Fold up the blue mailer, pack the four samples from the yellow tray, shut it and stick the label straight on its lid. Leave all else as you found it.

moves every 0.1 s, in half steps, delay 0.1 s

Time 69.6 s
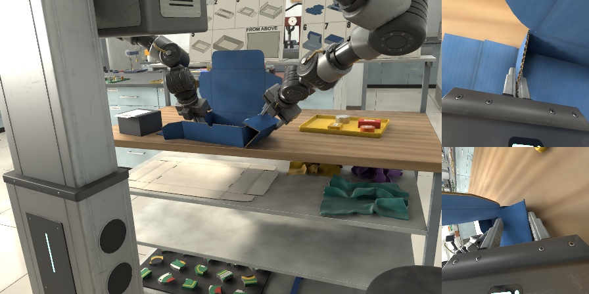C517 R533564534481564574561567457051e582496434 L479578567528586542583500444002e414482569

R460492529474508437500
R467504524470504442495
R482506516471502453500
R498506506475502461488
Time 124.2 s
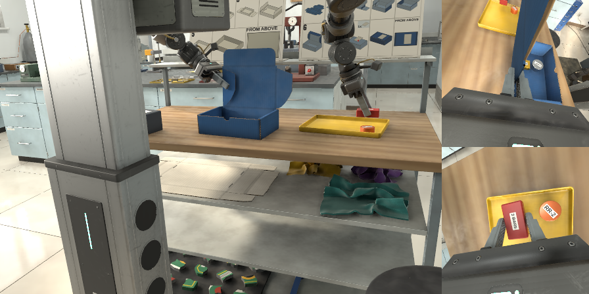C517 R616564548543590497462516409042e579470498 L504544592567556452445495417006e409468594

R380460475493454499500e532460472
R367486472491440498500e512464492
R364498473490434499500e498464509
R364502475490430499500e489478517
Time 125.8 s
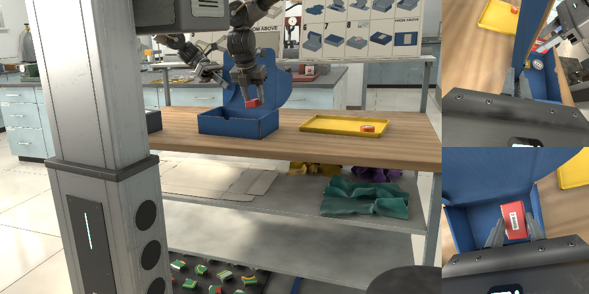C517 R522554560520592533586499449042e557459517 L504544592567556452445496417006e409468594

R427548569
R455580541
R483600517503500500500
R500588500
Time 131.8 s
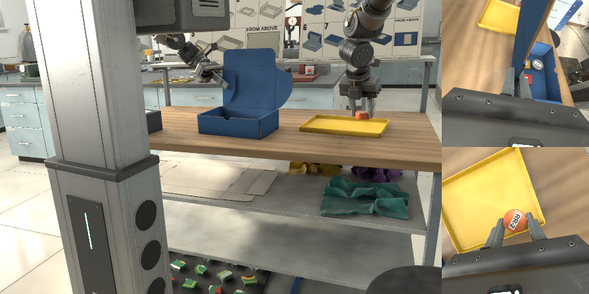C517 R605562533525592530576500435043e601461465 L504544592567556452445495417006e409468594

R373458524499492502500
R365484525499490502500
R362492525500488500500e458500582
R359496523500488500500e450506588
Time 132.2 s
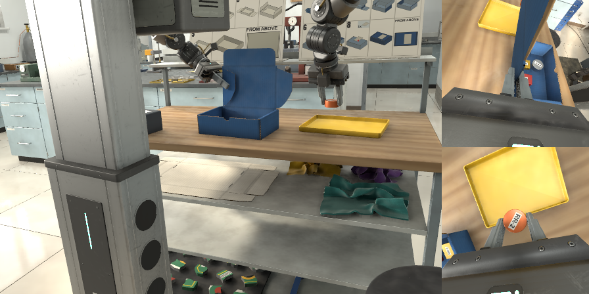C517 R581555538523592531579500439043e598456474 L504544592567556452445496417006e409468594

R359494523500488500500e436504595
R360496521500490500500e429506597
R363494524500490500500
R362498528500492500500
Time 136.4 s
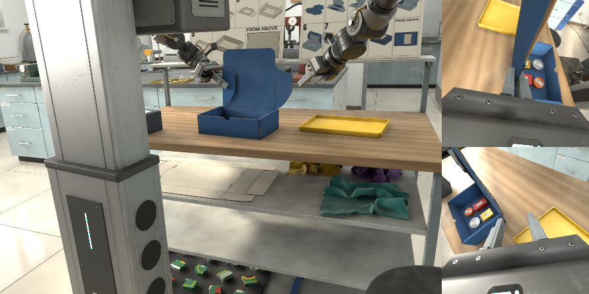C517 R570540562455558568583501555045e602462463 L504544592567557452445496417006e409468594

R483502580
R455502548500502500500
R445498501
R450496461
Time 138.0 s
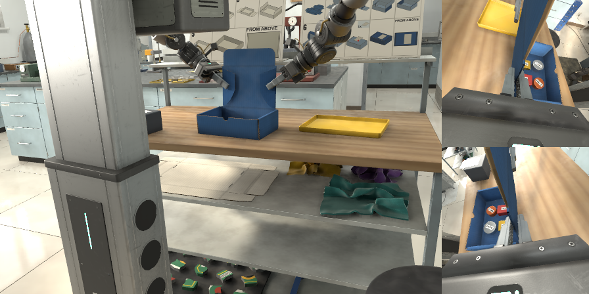C517 R538544571428557538547500588007e588465489 L504544592567556452445495417006e410468594

R502498501500500500500
hold
hold
hold
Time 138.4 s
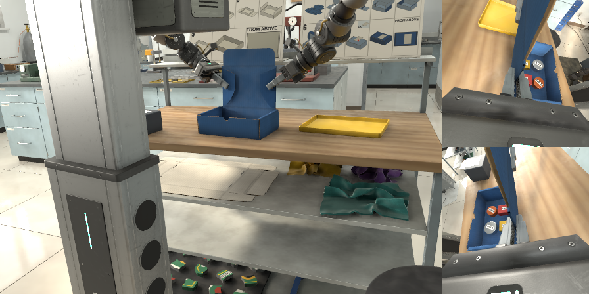C517 R538544571427557538547501588006e588465489 L504544592567556452445496417006e409468594

L503500500502500501534
hold
hold
L500500500500500500500
L500500500
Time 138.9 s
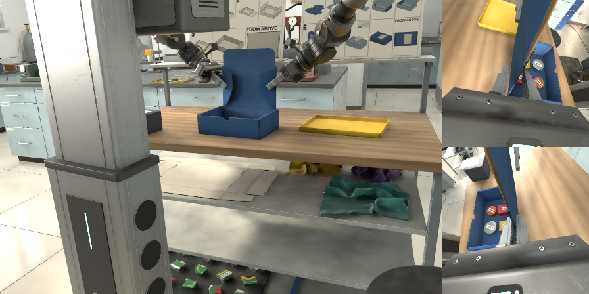C517 R538544571427557538547501588006e588465490 L504544592567557452445496417036e410468594

hold
L488496505
L456488518
L429478532500498500460
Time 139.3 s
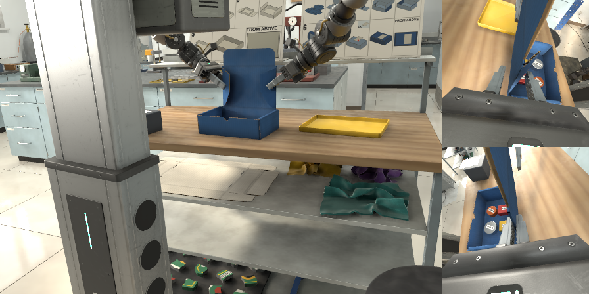C517 R538544571427557538547501588006e588465490 L503544592567557452445496417040e409467594

L420468537500492500500
L441460534500480503500
L484446531503458505500
L525434526504440508500
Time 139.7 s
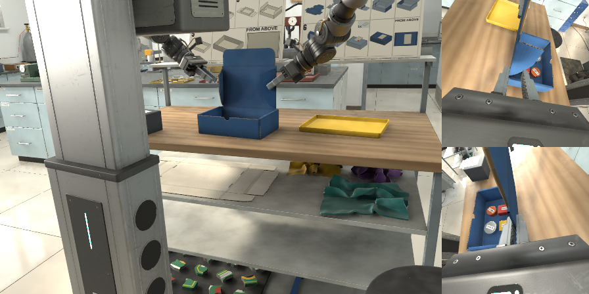C517 R538544571428558538547501588006e588465489 L490537600571558459453495412017e395462595

L543428523504430508500
L547428521504430508500
L557426516504430508500
L573424506504440508500e562450510
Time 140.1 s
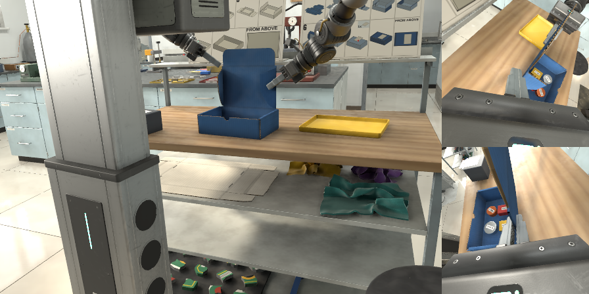C517 R538544571428558538547500588006e588465490 L498523604578563496498496400000e386456594

L591426487503458505500e593446510
L602446471503478503500e608460504
L599482460
L576510456
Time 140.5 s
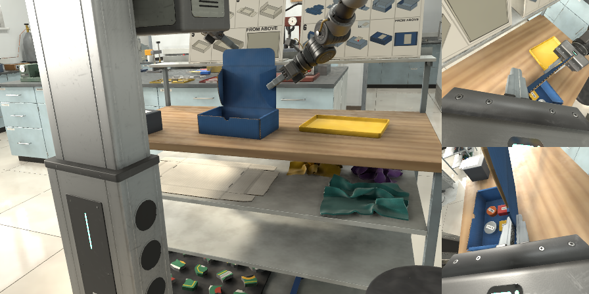C517 R538544571428558538547500588006e588464490 L516511601574565517524498403000e402447596

L540516452
L506512443
L484502435500500497500
L477498431503500490500
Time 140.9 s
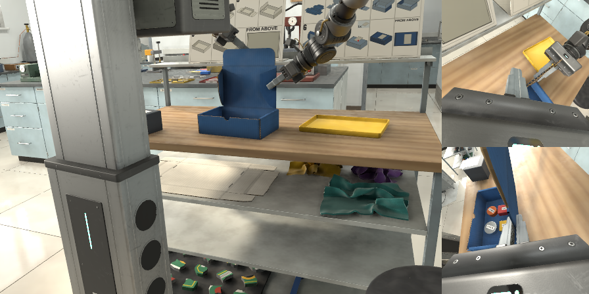C517 R538544571427558538547501588006e588465489 L523513591574565518524498403000e413449595

L477508431506500477500
L481524435508500462500
R501498506 L486540442509502455500e436650480
L493554455511500452500e447672461
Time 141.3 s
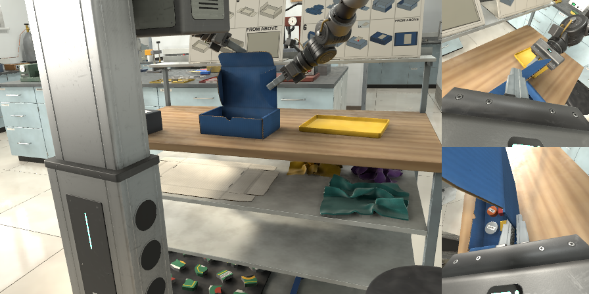C517 R539544571428558538546500589006e588465489 L519514578585549520524498403000e406459595

L499562473513498451500
L500560484513498456500
L501538496509498474500
hold
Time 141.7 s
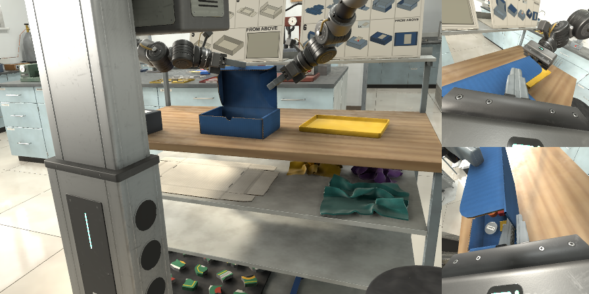C517 R539544571428558538547500588006e588464489 L519524573595520523524498403000e398490586

hold
hold
R497498503499502502534
hold
hold
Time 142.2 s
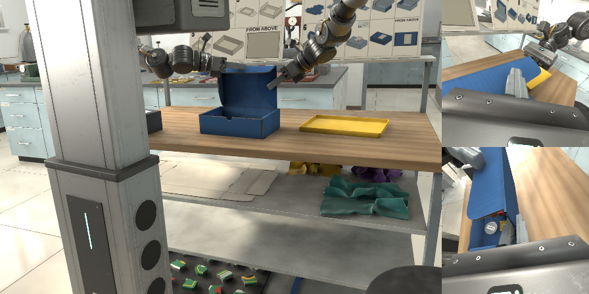C517 R539544571428558538547500588006e588464490 L519525573595518524525498403000e398494584

hold
hold
hold
R509500495
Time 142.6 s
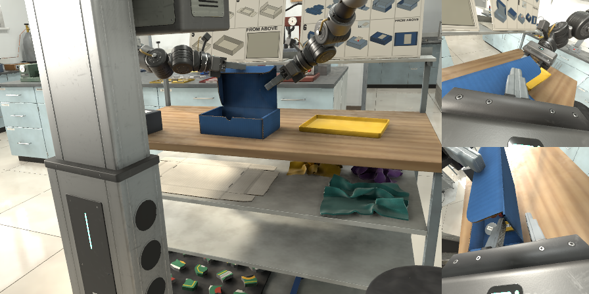C517 R538543571428558538547500588040e588464490 L519525573595518524524498403000e398494584

R534492481 L499506502
R558486468
R570482462
R559488473500500500460
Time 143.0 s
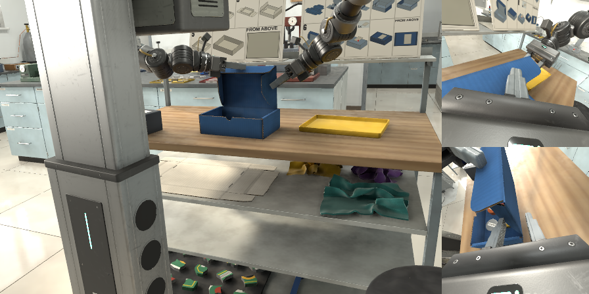C517 R544542568428557539547501588040e591463486 L518525573596518524524498403000e398494584

R535504505
R512520533500502500500
R500528547
R484528547
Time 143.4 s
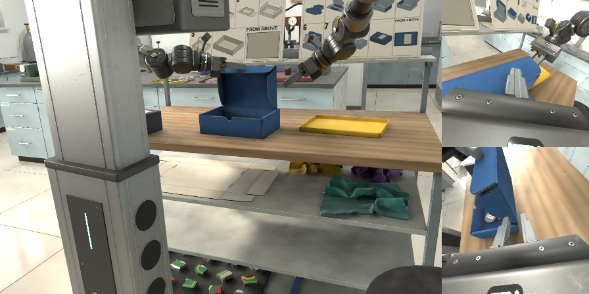C517 R552542568428557539548500588015e591463485 L518525573595518524525498403000e398494584

R440530544500502500500
R413524529 L495510493499498502500
R428516502 L486522470494492501500
R464506478 L477534450491488498500
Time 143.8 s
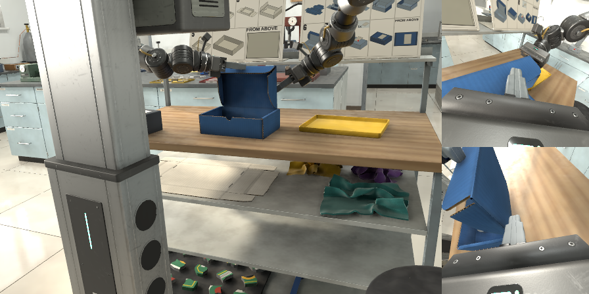C517 R543548576428557539549501587000e585469492 L518525573595518524525498403000e398495584

R484504469 L474538444490488499500
R488504474 L479538451490490497500
R486508483 L481540458490490494500
R483512486 L481546461491490492500
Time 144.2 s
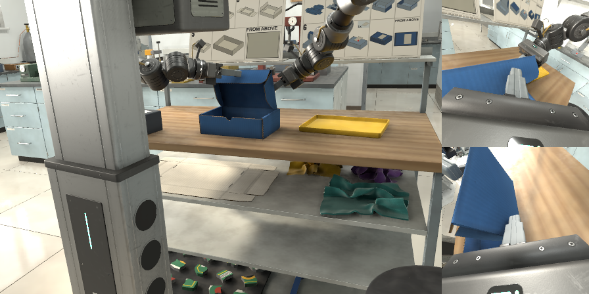C517 R537549571429557540549500587000e587469490 L513530563594518531532491406000e396507576

R480514486 L481548466491490492500e500554450
R482516487 L483552467492490491500e500550450
R483516489 L486554473491490489500
R485520490 L488558474493492489500
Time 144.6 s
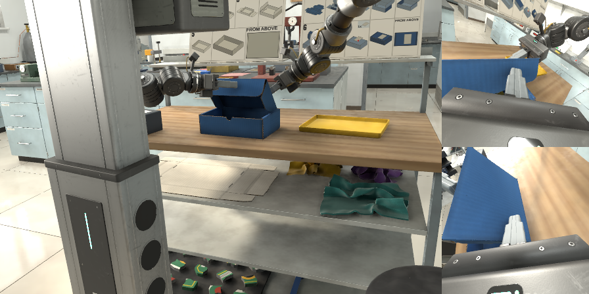C517 R533551568429557540549500587000e587470489 L509539555592515536538483409000e396518566

R488522490 L490560478496496492500
R491520492 L491552482501500496500
L496532492501500498500
hold
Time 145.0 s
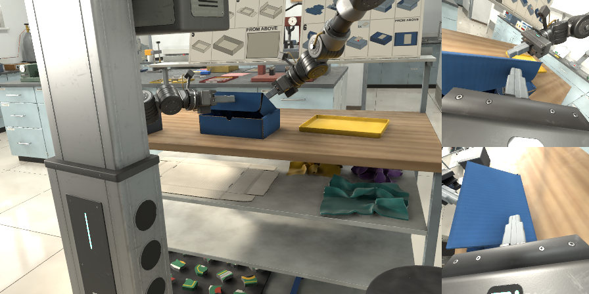C517 R531555566429557540549500587000e587472488 L506549550592511539540477411000e394525557

R497502500
hold
hold
R497506500 L502514501
R494512498500498500500 L498526496502498501500
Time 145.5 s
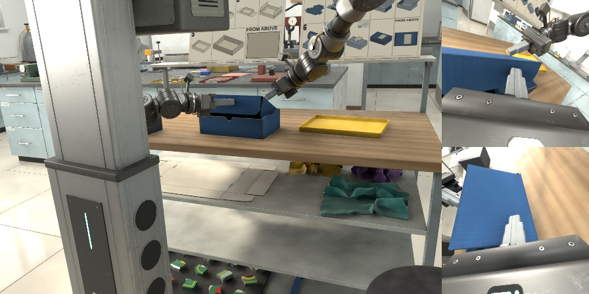C517 R531555566429557540549500587000e587472488 L506551550592510539540477411000e394526556

R494516498 L498536493
R495514496 L498534496
R496516499 L500524500
R497518497 L500510503
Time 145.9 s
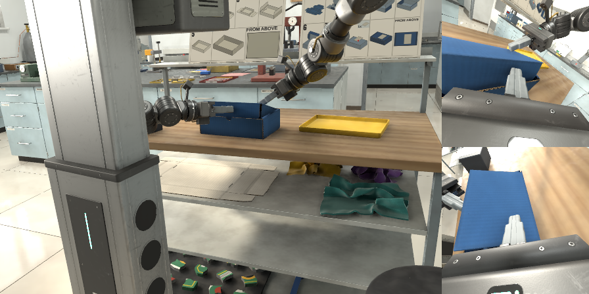C517 R530557565428557540548500588000e586474488 L505557548591511540541478412000e394528553

R489520485 L480490499505508509500e483480530
R482524469 L453472494510518522500e454452558
R480524471 L433464499516528534500
R492514485 L432464500521534541500
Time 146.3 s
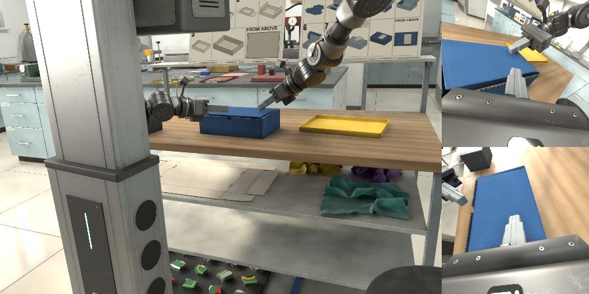C517 R528561562428557540548500588000e587476486 L497554547593521531534487407000e387521561

R498516496 L452474504516526531500
R504520501
R506522499 L499500502502504504500
R507522498
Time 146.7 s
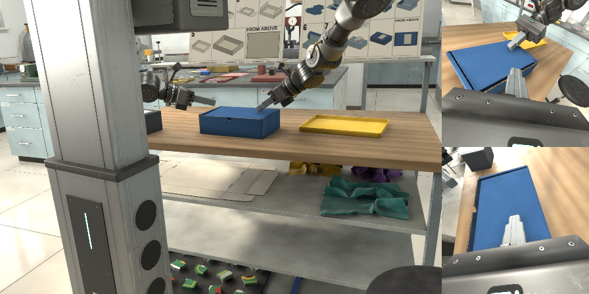C517 R527561561427556540548499588000e586477486 L491550547592532522524498403000e381511570

hold
hold
hold
hold
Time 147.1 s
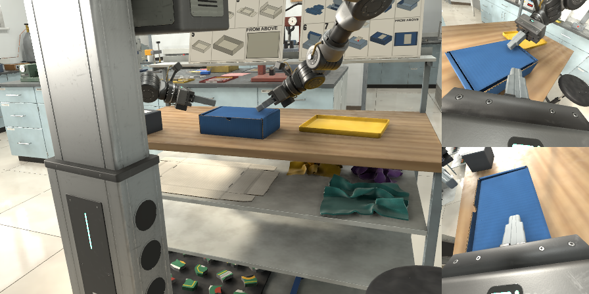C517 R527561561427555540548499588000e586478486 L491550547592532522524498403000e381511570

L502502504
hold
hold
L502500504
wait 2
R508494496488506498500 L466492521487506515530
R512470495482514500500 L428484536474506525500e437388562
R517460496469530506500 L402482530459494515500
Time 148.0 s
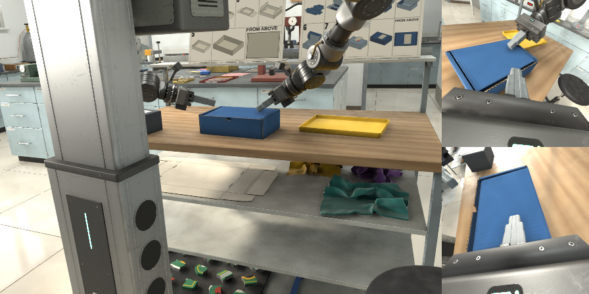C517 R528561561428556540549501587000e587477486 L489550548592535520522497403000e379507572

R522466490458542509500 L395492501449478496500
R527478483450550513500 L392498486443466484500
R528482482450550513500 L396498484446464481500
R527490483450550513500e514474486 L400500489447464479500
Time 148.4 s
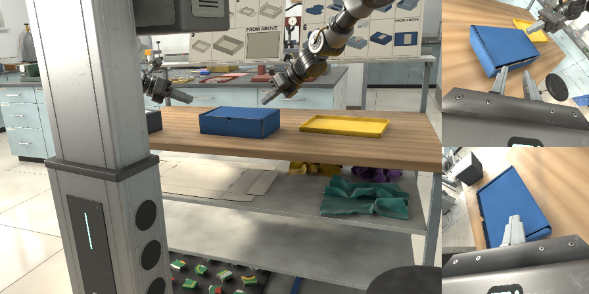C517 R532554559435563542569526568000e592470481 L469547551589543517533466412030e360495573

R530490486450550513500 L400502492444464479500
R527490486449552515500 L398502491443462478500e431476458
R527488483449552515500 L397502489444462479500e440472460
R527490481447552513500 L397502487444462479500e438470456
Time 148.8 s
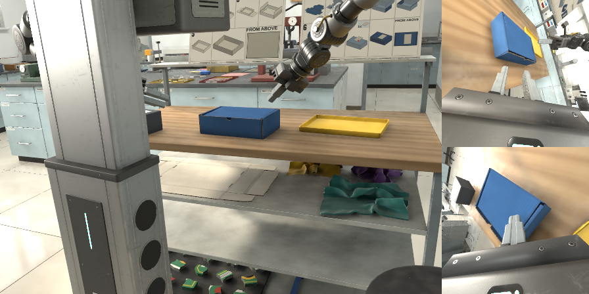C517 R537552556443572540582550528000e595466478 L449547549589538524545432442030e344490564

R527488481450550513500 L398502488447464479500e438466453
R527490481449550515500 L397504489445464478500
R524490484453548513500 L397502492446464481500
R515494489467532509500 L397504492444464479500
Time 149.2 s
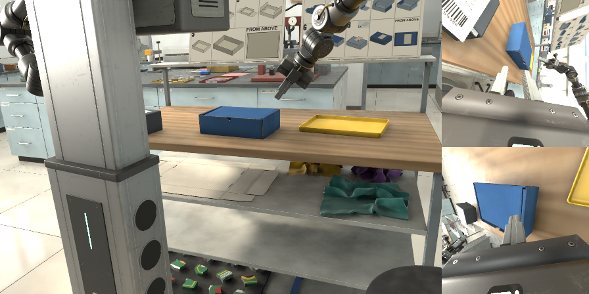C517 R543550552449579533578559479000e596462478 L428548546587536532543411484030e332484555

L400508498446464481500
L417524519456470484500
L436538546468478489500
L461548566482488493500
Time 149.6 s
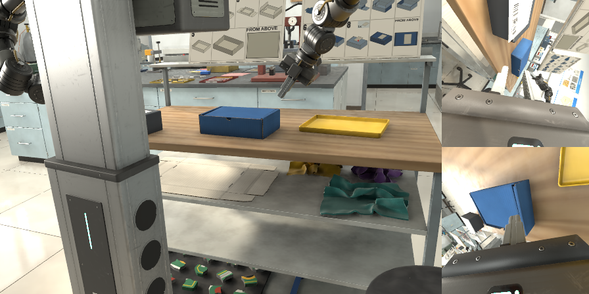C517 R545549551450582528571557460000e596461478 L408550546584538539530408526030e326477550

L482548571
L497532547
L499512520
hold
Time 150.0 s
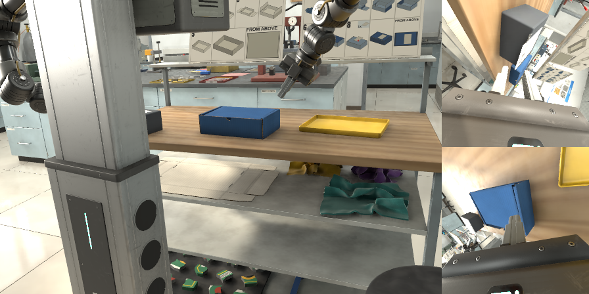C517 R545549551450582528571557460000e596461478 L403558559583538540525410535030e327477552

L500500497
hold
L508506509500498500500
L519514527
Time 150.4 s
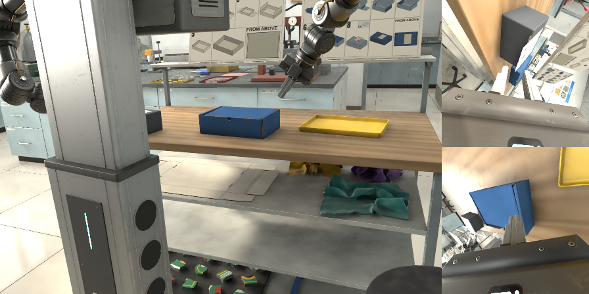C517 R545549551450582528571557460000e596461478 L403558559583539540525410535030e327477552

L527516536500498500500
L529508537
L521498528500500500470
L512488517
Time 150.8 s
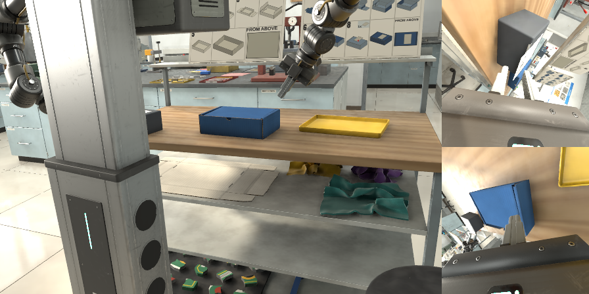C517 R545549551450582528571557460000e596461478 L408561564582539541525410535030e329479554

L502488504
hold
hold
L498506496
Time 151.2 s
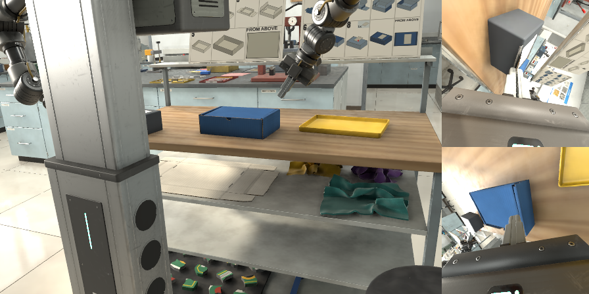C517 R545549551450582528571557460000e596461478 L409558567583538542524409534001e328477554

hold
R500500500
hold
hold
L496488492
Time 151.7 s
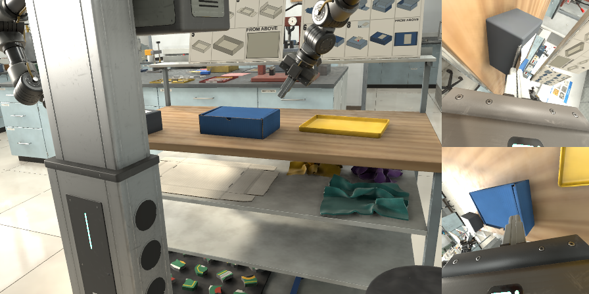C517 R545549551450582528571557460000e596461478 L409558567583537542524409533000e329478554

L490466487
L482442475
L480426468
L490420465
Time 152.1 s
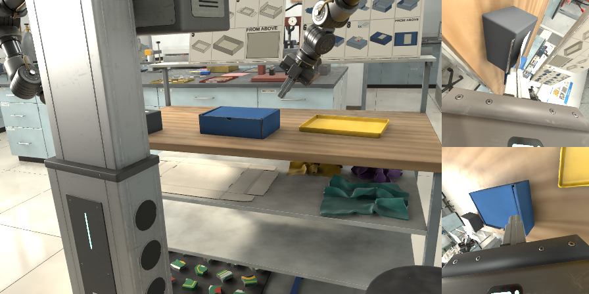C517 R545549551450582528571557460000e596461478 L408552565582539542525410535000e326472553

L510424469500498500500
L557448482
L599472497500496500500
L625490506500496497500
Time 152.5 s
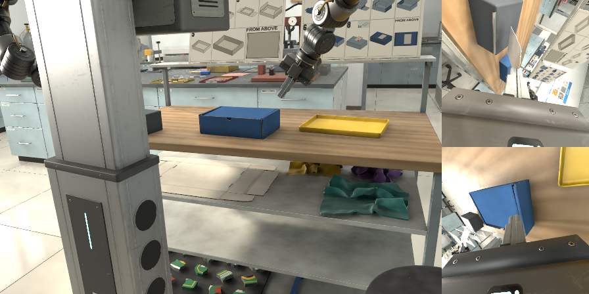C517 R545549551450582528571557460000e596461478 L410538559581539543525410535000e322462550

L629496508498496499500
L629498508500496500500
L627498507500496500500e586614535
L627498507500496500500e600612534
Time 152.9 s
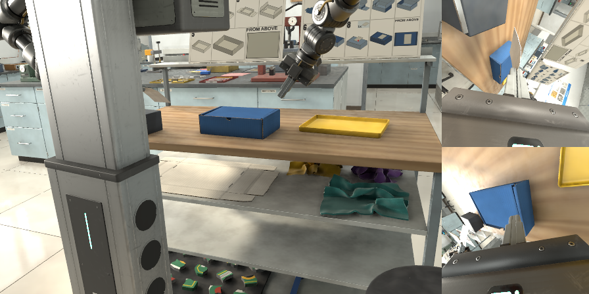C517 R545549551450582528571557460000e596461478 L435537560581539545523410536000e332482556

L629498508500496500500e612608528
L626498509500494500500e620602519
L626498509
L629498508500496500500
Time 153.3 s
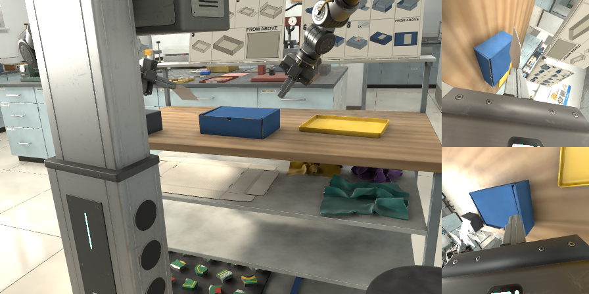C517 R545549551450582528571557460000e596461478 L461537562579539547522410537000e353503562

L627498507500496500500
L625498506500494500500e636554502
L624500504e633540499
L614506494502496501500e624534492
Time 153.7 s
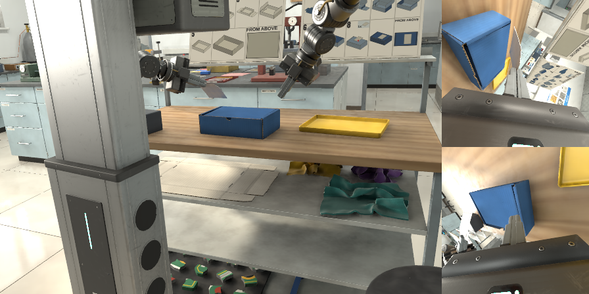C517 R545549551450582528571557460000e596461478 L489536564578538550521410537000e387519563

L602512481
L589518468
L575520463
L546514473
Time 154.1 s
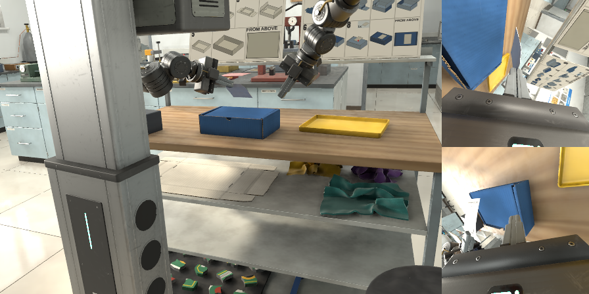C517 R545549551450582528571557460000e596461478 L508538561577538551521409537000e402524560

hold
hold
L497500500
hold
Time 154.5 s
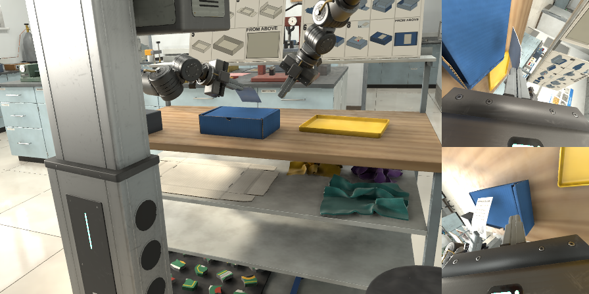C517 R545549551450582528571557460000e596461478 L514540557577539551521409537000e408526556

hold
hold
L497500497
hold
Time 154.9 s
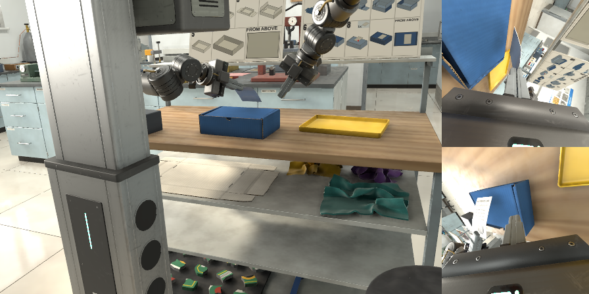C517 R545549551450582528571557460000e596461478 L514540557577539551521409537000e408526556

L497500497
hold
hold
hold
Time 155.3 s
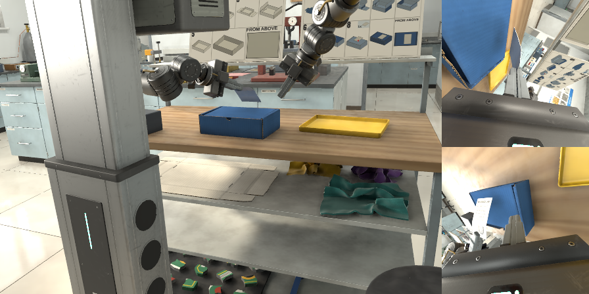C517 R545549551450582528571557460000e596461478 L513540557577539551521409537000e408526556

L501512498
L501524498e497498503
L500532497e496500502
R493500505 L500532497
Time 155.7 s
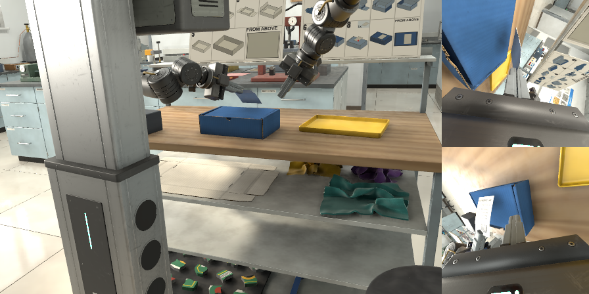C517 R545549551450582528571557460000e596461478 L514543557577538551521409537000e408526556

R464508525 L498530493
R429516548 L493530489
R406520560 L491530489
R403520563 L489530491
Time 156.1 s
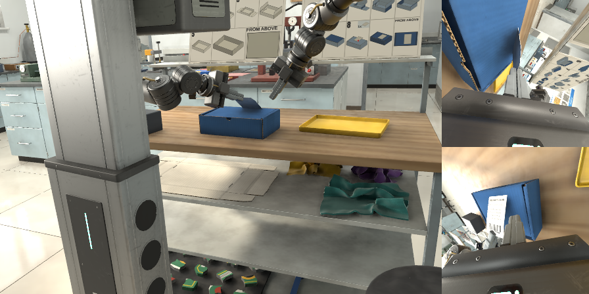C517 R534552558450582528571557460000e589465488 L513550555577539551521409537000e406528553

R410526558 L493528489
R424534551e437526562 L495530488
R452536533 L496530489
R481534513 L496528492
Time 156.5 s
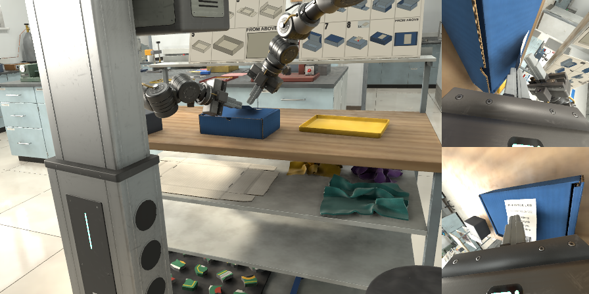C517 R519557568450582527571557460000e580469498 L512556553577538551521409537000e405530551

R499526502 L498520496
R501516498
R500510497 L500500497
R501508498 L500500497500500500514
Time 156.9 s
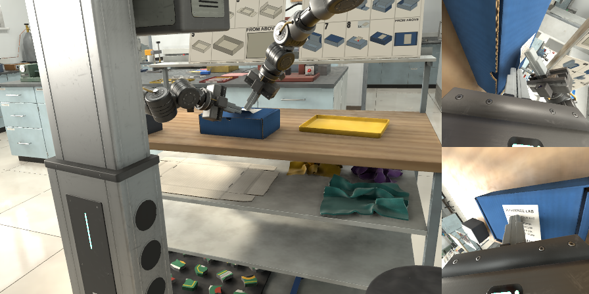C517 R518561569450582528571557460000e576473500 L511559552577538551521409537000e405530550

R501508498 L500500497499500502508
hold
hold
L500500503
